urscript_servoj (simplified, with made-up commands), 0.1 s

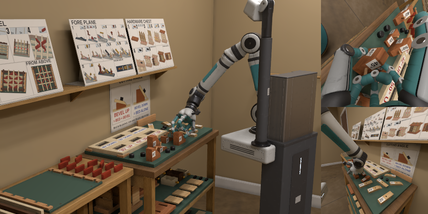R joints -25 6 134 63 50 -41, 351 324 887, -16 68 -72, 95 29 6, 43, tips 0 -39 147, 110 -35 131, 14 20 147, -14 20 147, 20 7 93. Torso joints 541. Base. Camera -1106 1687 1473, 74 -63 -22, -65 -76 0
servoj([-0.4323, 0.1027, 2.3458, 1.0960, 0.8720, -0.7096])
rq_move(186)
set_thumb([0.000, -0.039, 0.147])
set_index([0.110, -0.035, 0.131])
set_middle([0.014, 0.020, 0.147])
set_ring([-0.014, 0.020, 0.147])
set_little([0.020, 0.007, 0.093])
set_torso([0.541])
set_base([0.000, 0.000, 0.0000])

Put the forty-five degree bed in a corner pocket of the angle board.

rq_move(199)
set_thumb([0.000, -0.026, 0.148])
set_index([0.111, -0.036, 0.129])
set_little([0.020, 0.007, 0.094])
